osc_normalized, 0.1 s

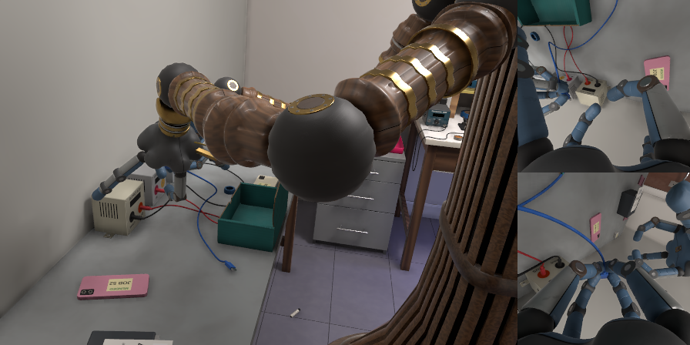R 678 48 998, 24 84 -48, 48 33 81, 11, tips 0 -8 178, 10 1 179, 1 22 179, -19 -2 177. L 661 172 1010, 26 -37 -89, -60 66 -45, 23, tips 0 22 163, 146 0 157, 0 -21 163, -146 0 157. Base. Camera 329 1040 1465, 13 -90 -42, -98 -17 5

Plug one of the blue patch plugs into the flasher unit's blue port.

[0.008, -0.015, 0.008, 0.000, 0.000, 0.000, 1.00, 0.000, 0.000, 0.000, 0.000, 0.000, 0.000, 0.000, 0.000, 0.000, 0.000, 0.000, 0.000, -0.064, 0.031, -0.037, 0.069, 0.085, 0.188, 0.76, 0.000, 0.000, 0.000, 0.000, 0.000, 0.000, 0.000, 0.000, 0.000, 0.000, 0.000, 0.000, 0.000, 0.000, 0.000]
